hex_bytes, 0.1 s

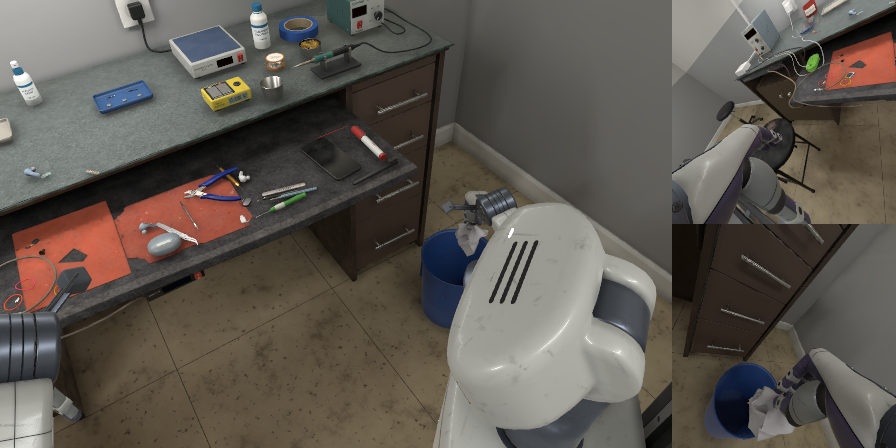R 310 976 934, 0 99 11, 4 -11 99, 0, tips 15 36 124, 21 49 125, 3 47 126, -12 47 121, -27 49 109. L -414 596 281, 0 100 0, 96 0 -27, 96, tips 15 12 123, 21 -106 124, 4 -106 125, -13 -107 122, -28 -104 102. Base. Camera 1503, -3 72 69, 100 5 0

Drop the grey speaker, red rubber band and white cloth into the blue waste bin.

7DC87D9148137DB83EFFF800800800800800800800800800800800800800800800800800800800800800000800800800800800800800800800800800800800800800800800800
